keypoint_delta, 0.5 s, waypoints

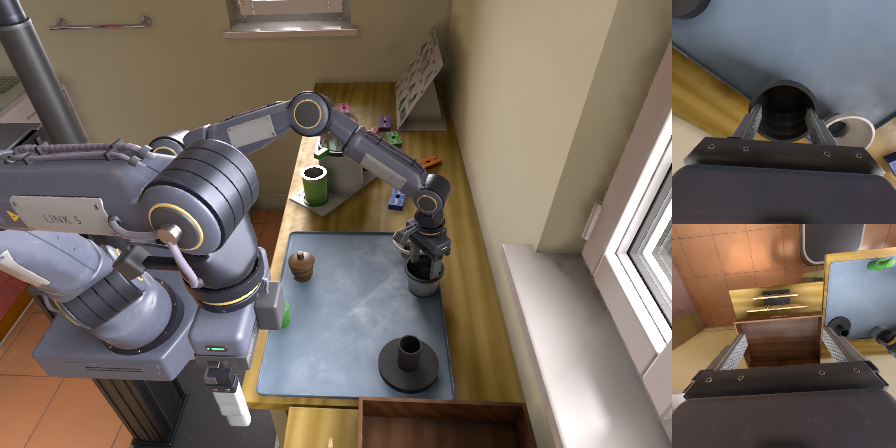R -111 431 282, 0 100 0, 7 0 100, 110. L 181 829 798, 0 100 0, -51 0 86, 63. Base. Camera 909, -3 65 76, 100 5 0

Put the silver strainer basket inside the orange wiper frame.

R501500500499500500499501500 L493454516498501504503501496 B500500500
